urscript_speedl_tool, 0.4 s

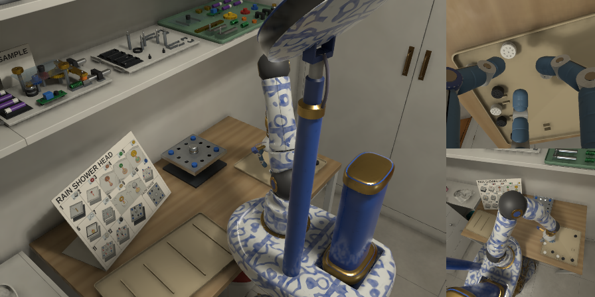R 176 1025 1287, -1 100 0, -4 0 100, 37, tips 0 -27 147, 23 13 147, -23 13 146. Base. Camera 1118, -1 59 81, 100 2 0

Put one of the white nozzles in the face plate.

speedl(in_tool([-0.143, -0.099, 0.043, -0.01, 0.00, 0.18]), a=5)
rq_move(188)
set_thumb([0.000, 0.000, 0.000])
set_index([0.000, 0.000, 0.000])
set_middle([0.000, 0.000, 0.000])
set_base([0.000, 0.000, 0.000])
